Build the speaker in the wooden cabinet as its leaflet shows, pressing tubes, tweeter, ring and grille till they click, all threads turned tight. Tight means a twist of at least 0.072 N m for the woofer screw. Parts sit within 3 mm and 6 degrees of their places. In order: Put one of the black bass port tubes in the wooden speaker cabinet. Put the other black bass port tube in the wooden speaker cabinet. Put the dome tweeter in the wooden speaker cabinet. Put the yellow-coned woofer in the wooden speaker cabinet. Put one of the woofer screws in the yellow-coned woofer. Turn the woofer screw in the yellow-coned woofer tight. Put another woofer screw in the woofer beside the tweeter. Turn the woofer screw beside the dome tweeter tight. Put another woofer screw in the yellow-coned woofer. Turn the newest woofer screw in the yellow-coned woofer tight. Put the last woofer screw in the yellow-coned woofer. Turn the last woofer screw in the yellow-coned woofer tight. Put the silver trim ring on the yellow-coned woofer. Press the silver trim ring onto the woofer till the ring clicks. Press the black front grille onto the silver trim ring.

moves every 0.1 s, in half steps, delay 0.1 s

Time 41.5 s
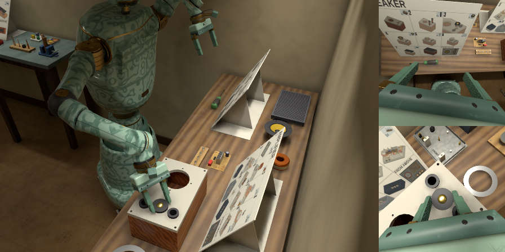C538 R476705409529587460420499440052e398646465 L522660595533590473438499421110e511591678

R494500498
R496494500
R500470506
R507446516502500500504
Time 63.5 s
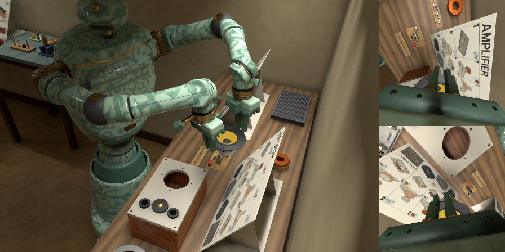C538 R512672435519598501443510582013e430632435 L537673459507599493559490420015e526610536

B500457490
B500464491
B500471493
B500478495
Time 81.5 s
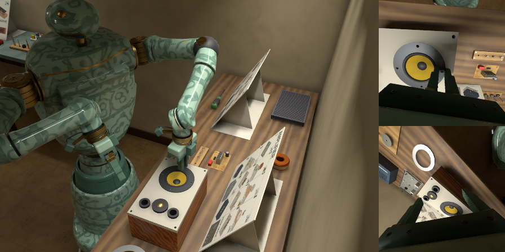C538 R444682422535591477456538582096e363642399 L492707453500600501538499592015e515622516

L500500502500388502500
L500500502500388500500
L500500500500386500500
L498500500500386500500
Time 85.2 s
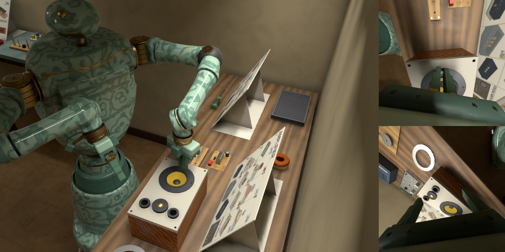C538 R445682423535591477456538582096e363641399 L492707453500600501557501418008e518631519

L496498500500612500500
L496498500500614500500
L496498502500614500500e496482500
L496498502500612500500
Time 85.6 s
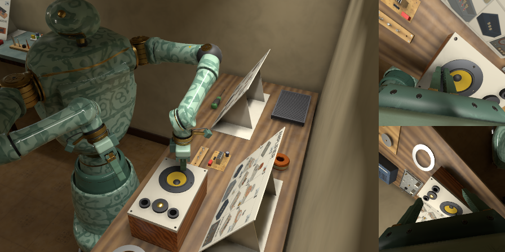C538 R445682422535591477456538582096e363641399 L492707453500600501475501403008e517628518

L496498502500612500500
L496498504500614500500
L498498504500614500500
L498498504500612500500
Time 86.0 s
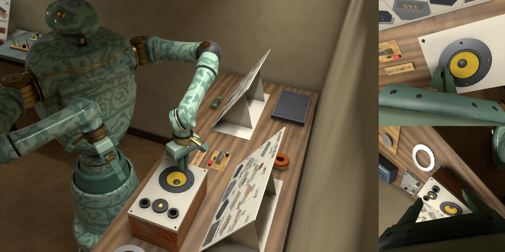C538 R444682422535591477456538582096e363641399 L492707453500600500410500456008e517626517

L498498504500612500500
L498498504500614498500
L500498504500614498500
L500498504500612500500
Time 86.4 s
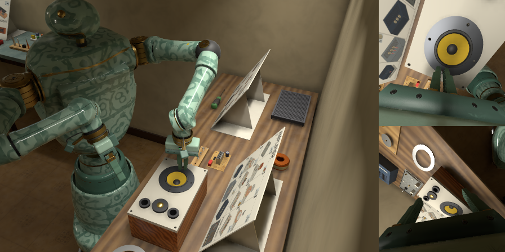C538 R444682422535591477456538582096e363641399 L492707453500600500408500540008e516625517

L500498504502612500500
L502498504500612498500
L502498502500612498500
L502500502500614498500
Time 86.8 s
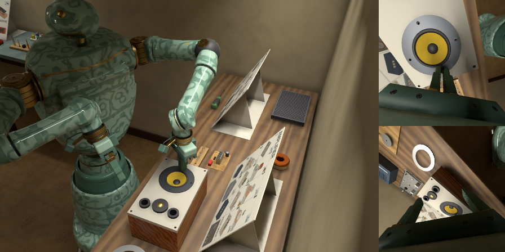C538 R444682422535591477456538582096e363641399 L492707453500600500471500596008e516624517

L502500502500614498500e494488496
L502500500500612498500
L502500500500612498500
L502500500500612498500
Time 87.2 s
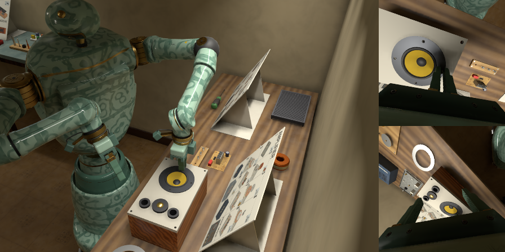C538 R444682423535591477456538582096e363642399 L492707454500600500554500584008e515622516

L502500498500606498500
L502500498500566500500
L500500498500514500510
L500500498498454500507
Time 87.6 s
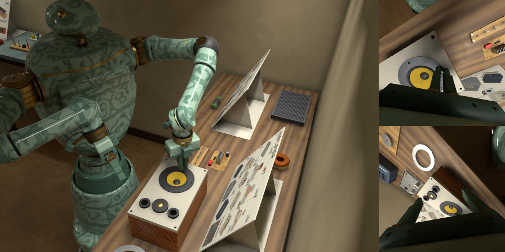C538 R444682423535591477456538582096e363642399 L492707454500600501592500539008e515622516

L500500498498408500500
L500500502500390500500
L500500502500388502500
L500500500500388502500
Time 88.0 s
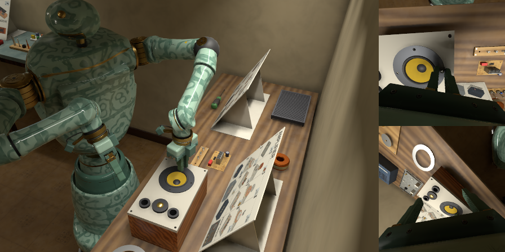C538 R444682423535591477456538582096e363642399 L492707453500600501548499588015e515623517

L500498500500386500500
L500498502500386500500e500500500
L498500502500388500500
L500500500500388500500
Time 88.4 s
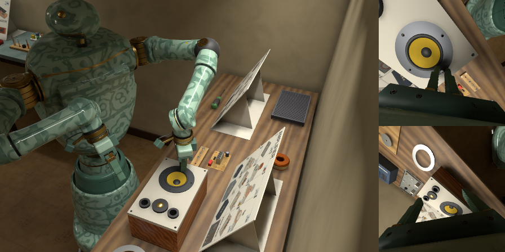C538 R444682422535591477456538582096e363642399 L492707453500600501465499594015e515623517

L500500500500386500500
L500498500500386500500
L500498502500388500500
L500498502498388500500
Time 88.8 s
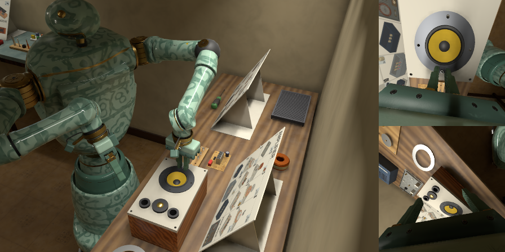C538 R444682422535591477456538582096e363642399 L492707453500600501406500534015e516625517

L498500502498386500500
L500500500500386500500
L500500500500388500500e500502500
L500500500500388500500
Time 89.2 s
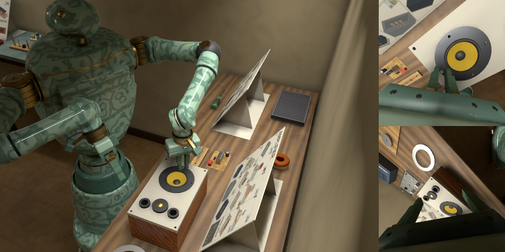C538 R444682423535591477456538582096e363641399 L492707453500600500413500450015e517626518

L498498502500388500500
L498500502500388500500
L500500502500386500500
L500498500500386500500
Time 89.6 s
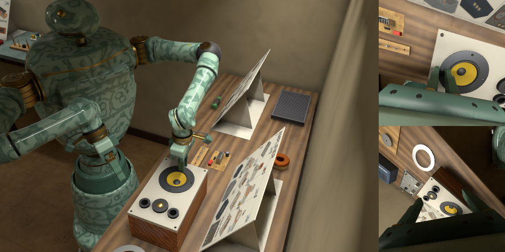C538 R444682422535591477456538582096e363641399 L492707453500600501481501402015e517629518

L500498500500388502500
L500500502500388500500
L500500502500386500500
L500498500500386500500
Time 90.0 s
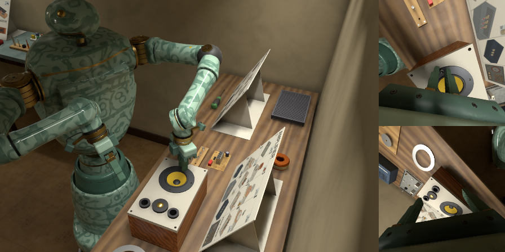C538 R444682423535591477456538582096e363641399 L492707453500600501563500422015e518632519

L500500502500396500500e502506502
L498500502500436500500
L498498500500478500500
hold
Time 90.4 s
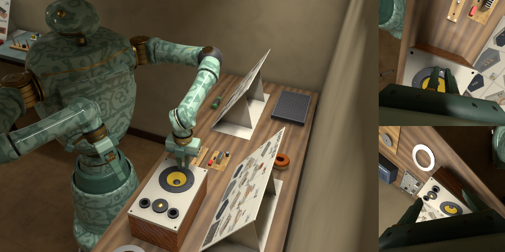C538 R444682423535591477456538582096e363641399 L492707453500600501596500473015e519633519

hold
L500500502500500500485
hold
hold
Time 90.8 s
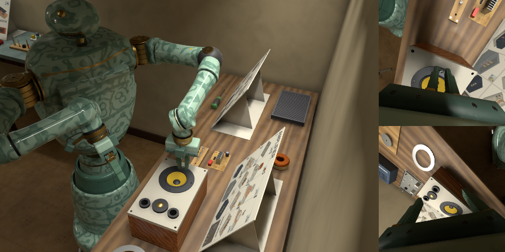C538 R444682423535591477456538582096e363641399 L492707453500600501596500473008e519633519

hold
L500500500500508500500
L500500500500548500500
L500500500500592500500
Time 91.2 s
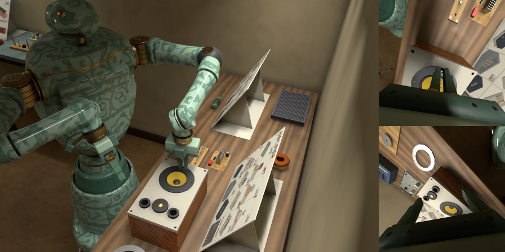C538 R444682423535591477456538582096e363641399 L492707453500600501594500466008e518632519

L498500500500610500500
L498498500500612500500
L498498502500612500500
L498498502500612500500
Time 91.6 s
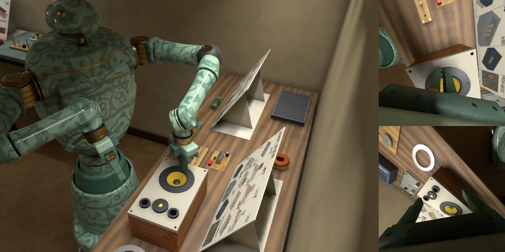C538 R445682423535591477456538582096e363641399 L492707453500600501539501408008e518630518

L498498502498614500500
L498498502498614500500
L498498502500612500500
L498498502500612498500
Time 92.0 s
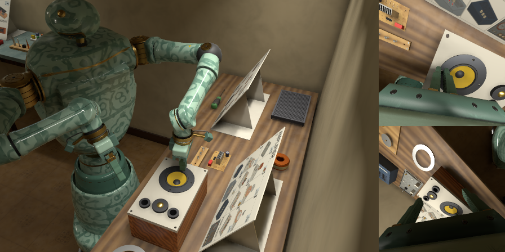C538 R444682422535591477456538582096e363641399 L492707453500600500455500411008e517628518

L498498502500612498500e494484496
L498498502500614500500
L498498502502614500500
L498498502500612498500
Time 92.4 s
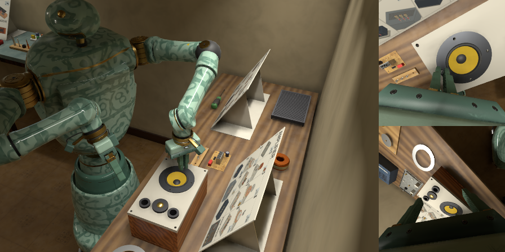C538 R444682422535591477456538582096e363642399 L492707453500600500403500477008e516625517

L498498502500612500500
L500498502500614500500
L500498502500612500500
L500498502500612498500
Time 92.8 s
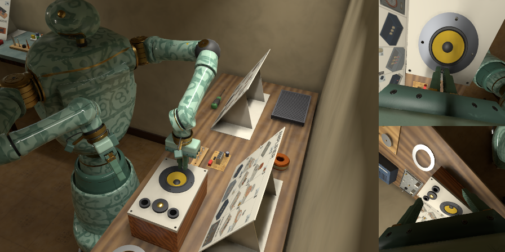C538 R444682422535591477456538582096e363642399 L492707453500600500419500559008e516624517

L500498502500614498500
L500498502500614500500
L500498502500612500500
L500500500500612498500
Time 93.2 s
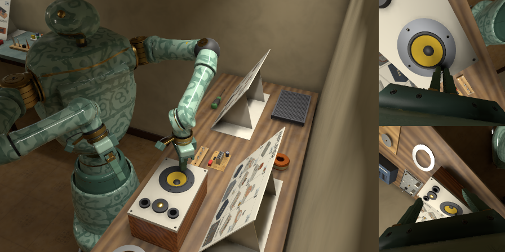C538 R444682422535591477456538582096e363642399 L492707453500600500492500600008e515623517

L500500500500612498500
L500500500500614500500
L500500500500614500500e496492498
L500500500500604498500
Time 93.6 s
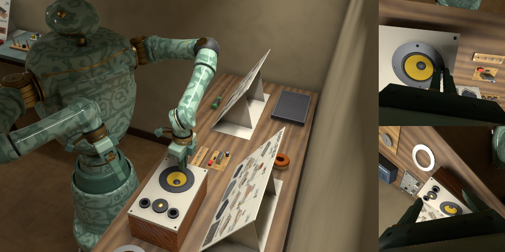C538 R444682423535591477456538582096e363642399 L492707453500600501571500571008e515622516

L500500500500564498500
L500500500500516500510
L500500500498456500507
L500500500498408500500
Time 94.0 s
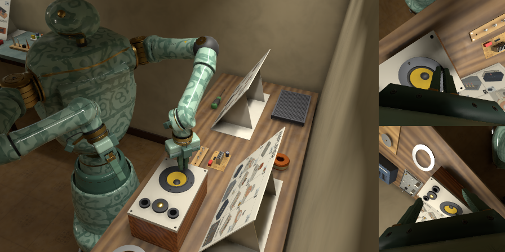C538 R444682423535591477456538582096e363642399 L492707453500600501590500544018e515622516

L498500500500390500500
L498500500500386502500
L500500500500386502500
L500498500500388500500
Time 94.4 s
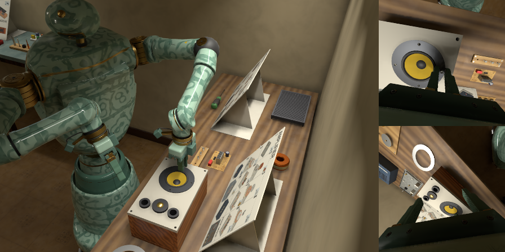C538 R444682422535591477456538582096e363642399 L492707453500600501528500596015e515623517

L500498502500388500500e500500500
L498500502500386500500
L500500500500386500500
L500500500500388500500
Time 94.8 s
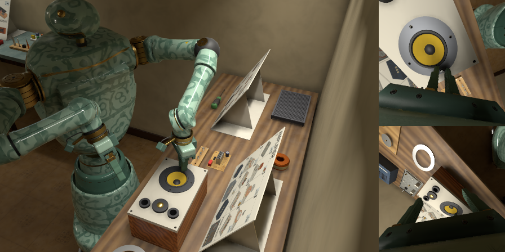C538 R444682423535591477456538582096e363641399 L492707453500600501445499584015e515624517

L500498500498388500500
L500498502498388500500
L500498502500386500500
L500500502500386500500
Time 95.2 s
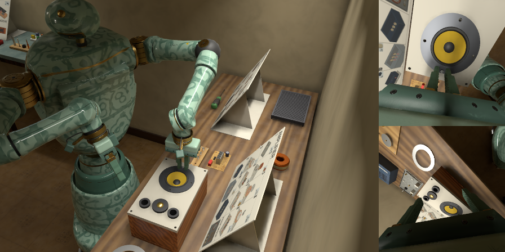C538 R444682423535591477456538582096e363641399 L492707453500600500401500513015e516625517

L500500500500388500500e500500500
L498498500500388500500
L498498500500386500500
L500500502500386500500
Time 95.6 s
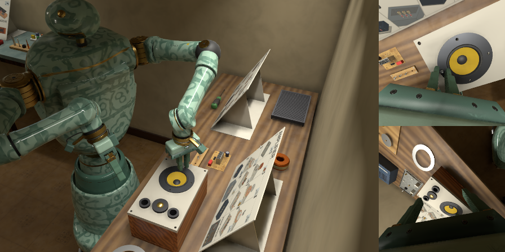C538 R444682422535591477456538582096e363642399 L492707453500600501426501433015e517626517

L500500502500388500500
L500500502500388500500
L500500502500388500500
L500498500498388500500
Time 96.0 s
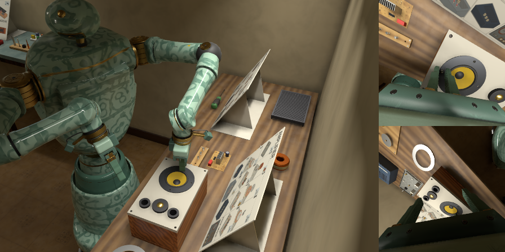C538 R444682423535591477456538582096e363642399 L492707453500600501503501400015e518629518

L500498500500386500500
L500500502500386500500
L498500502500388500500
L498498500500396500500
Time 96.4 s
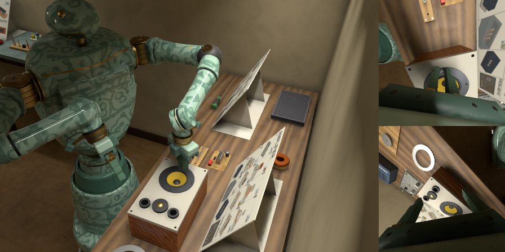C538 R444682422535591477456538582096e363642399 L492707453500600500578500438015e518632519

L500498500500434500500
hold
hold
hold
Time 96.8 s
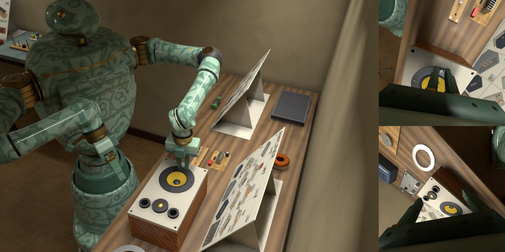C538 R444682422535591477456538582096e363642399 L492707453500600501596500473015e519633519

L500500502500500500485
hold
hold
hold
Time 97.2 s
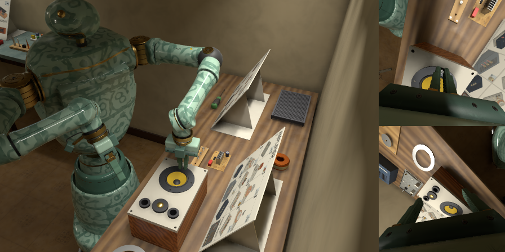C538 R444682422535591477456538582096e363642399 L492707453500600501596500473008e519633519

L500500502500526500500
L500500500500572500500
L498500500500602500500e494484494
L498500500500612500500
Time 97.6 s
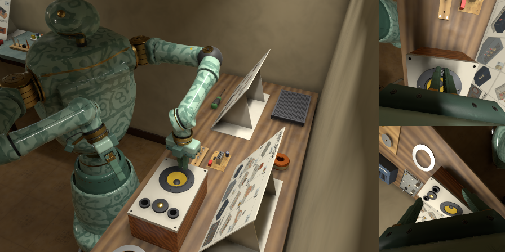C538 R444682423535591477456538582096e363642399 L492707453500600500574500433008e518631519

L498500502500614500500
L498500502500612500500
L498500502500612500500
L498500502500614500500
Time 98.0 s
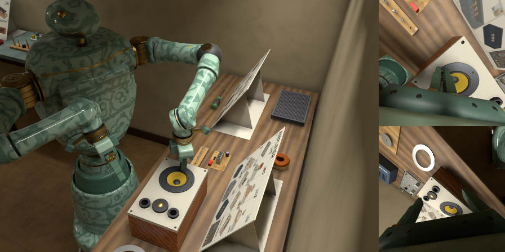C538 R444682422535591477456538582096e363642399 L492707453500600501496501400008e518629518

L498500502500614500500
L498500502500612500500
L498500502500612500500e494486496
L498500502500612500500
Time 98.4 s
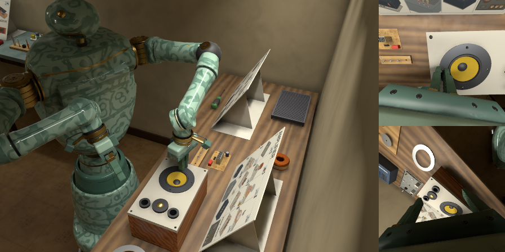C538 R444682422535591477456538582096e363641399 L492707453500600501422500438008e517626517

L498500502500614500500
L498500502500614500500
L498500502498612500500
L498500502498612500500
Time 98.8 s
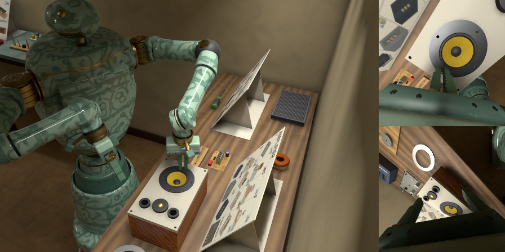C538 R444682422535591477456538582096e363641399 L492707453500600500402500519008e516625517

L498500502500614498500
L500500502500614498500
L500500502500612500500
L500500502500612500500
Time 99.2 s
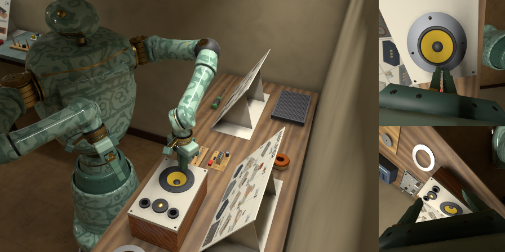C538 R444682422535591477456538582096e363641399 L492707453500600500451500587008e516624517

L500500502500612498500
L500500502500612498500
L500500500500614498500
L500500500500614500500
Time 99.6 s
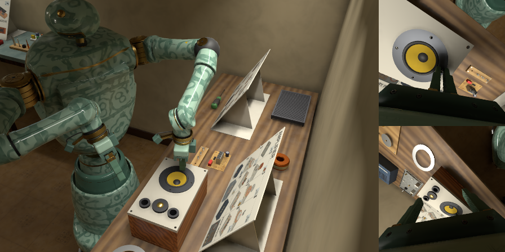C538 R444682423535591477456538582096e363641399 L492707453500600500535500594008e515623517

L500500500500612500500
L500500500500612498500
L500500500500588498500
L500500500500542498500
